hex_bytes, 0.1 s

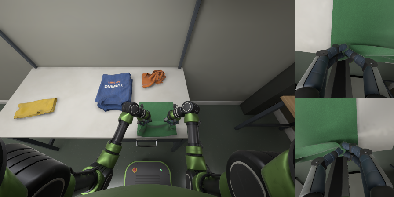R 167 815 318, 0 100 0, 100 0 -7, 0, tips 0 -12 145, 12 1 146, -12 2 145. L -26 817 318, 0 100 0, 100 0 7, 0, tips 0 9 144, 12 -3 146, -12 -6 145. Base. Head 0 57. Camera 1705, 0 84 54, 100 0 0

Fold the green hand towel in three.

8607FB8678047FE7E9FFF80080080080080080080080080085B80E869803800812FFF800800800800800800800800800800800800800800
